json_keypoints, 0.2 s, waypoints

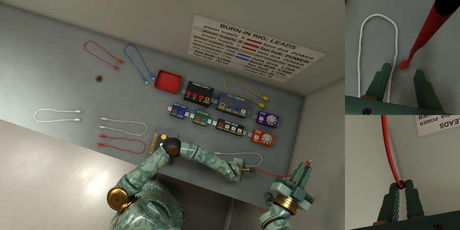R 693 -99 524, 97 20 -9, -20 98 1, 11. L 637 -78 38, 39 -34 -85, -81 -57 -14, 39. Base. Camera 391 218 1272, 13 13 -98, 74 -67 1
{"right": {"points": [576.4, -123.2, 534.8, 696.6, -114.2, 523.8, 690.2, -83.3, 524.0]}, "left": {"points": [590.5, -36.7, 140.4, 613.6, -94.9, 33.9, 660.9, -61.3, 41.9]}, "base": [0.0, 0.0, 0.000]}

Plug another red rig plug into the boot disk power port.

{"right": {"points": [575.9, -123.0, 535.1, 694.9, -108.3, 524.2, 690.9, -88.7, 524.4]}, "left": {"points": [594.9, -44.3, 137.6, 618.2, -102.6, 31.2, 665.4, -69.0, 39.2]}, "base": [0.1, -0.1, 0.000]}
